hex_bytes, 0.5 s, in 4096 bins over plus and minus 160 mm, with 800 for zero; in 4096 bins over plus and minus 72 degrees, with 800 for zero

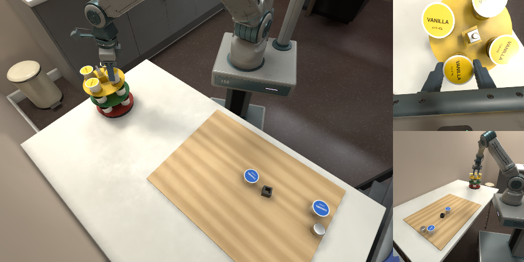R -337 541 620, -21 98 -5, -24 0 97, 49. Base. Camera 743, -2 84 54, 100 3 0

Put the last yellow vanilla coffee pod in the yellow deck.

7E27FE87780080080093D800800800
